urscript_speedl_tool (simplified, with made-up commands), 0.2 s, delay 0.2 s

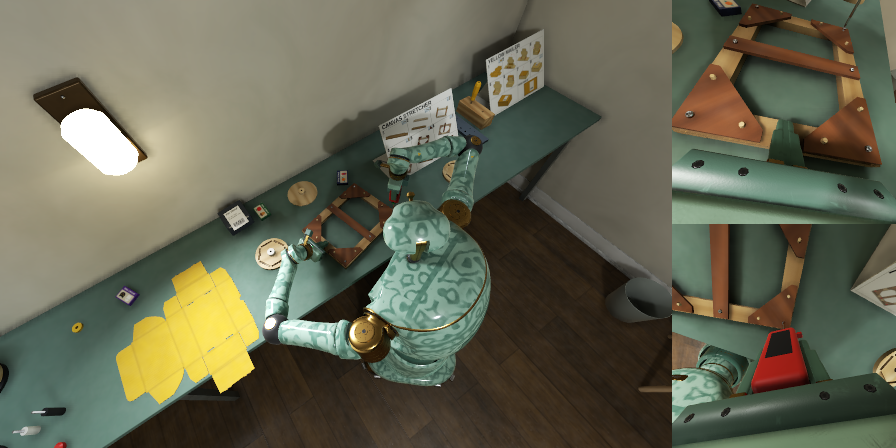R 154 1032 748, 1 100 2, 35 -2 94, 42. L -155 1186 603, 52 64 56, 72 2 -70, 0. Base. Camera 1999, -8 86 51, 100 9 0

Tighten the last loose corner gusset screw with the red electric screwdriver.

right: speedl(in_tool([-0.003, 0.002, 0.002, 0.00, 0.00, 0.00]), a=5)
right: rq_move(181)
left: speedl(in_tool([0.002, 0.003, 0.002, 0.00, 0.00, 0.00]), a=5)
left: rq_move(255)
set_base([0.000, 0.000, 0.00])
